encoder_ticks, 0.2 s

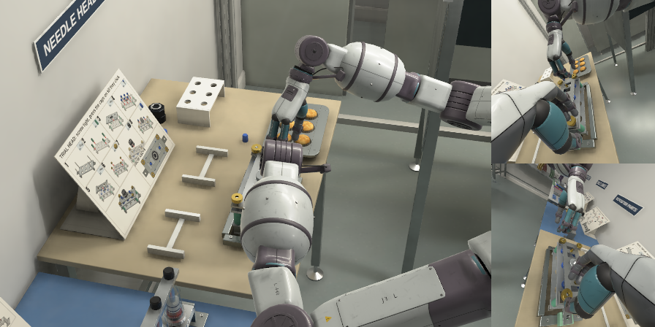R joints 51 40 -26 89 81 -88 -51, 703 -269 171, 2 0 -100, 24 97 1, 39, tips 21 28 153, 33 87 154, 9 88 155. L joints 75 36 -73 110 63 -62 13, 621 -36 178, 0 0 -100, -54 84 1, 38, tips 21 -29 153, 34 -87 155, 9 -88 155. Torso joints 554. Base. Camera 117 1130 1349, 35 -68 -64, -90 -44 -3
2631,2503,1753,3060,2965,1052,1470,39,21,28,153,33,87,154,9,88,155,2898,2463,1221,3298,2767,1340,2200,38,21,-29,153,34,-87,155,9,-88,155,554,0,0,2048

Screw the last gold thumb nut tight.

2638,2499,1748,3045,2969,1044,1452,39,21,28,153,34,87,154,9,88,154,2897,2450,1218,3290,2685,1320,2322,38,21,-29,153,34,-88,155,9,-87,154,554,0,0,2048
